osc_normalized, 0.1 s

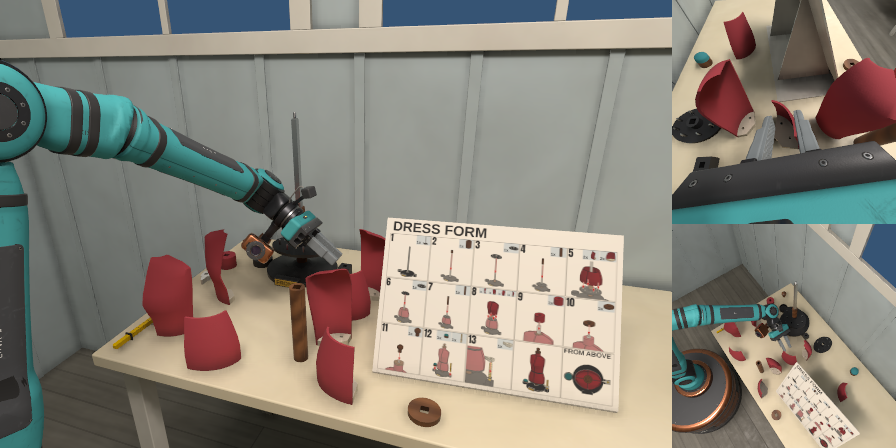R 463 -533 146, -38 -70 -60, -92 36 16, 28. Base. Camera -428 -456 582, 92 -9 -37, -10 -99 -2

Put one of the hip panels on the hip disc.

[-0.012, -0.006, -0.003, -0.001, 0.031, 0.006, 0.49, 0.000, 0.000, 0.000]
